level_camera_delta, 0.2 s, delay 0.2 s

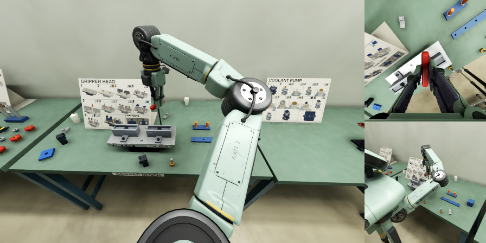R -114 301 479, 0 100 0, 79 0 -61, 15. Base. Head 1 41. Camera 538, 0 65 76, 100 0 0

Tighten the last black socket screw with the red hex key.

R500499500500397500485 B500500500
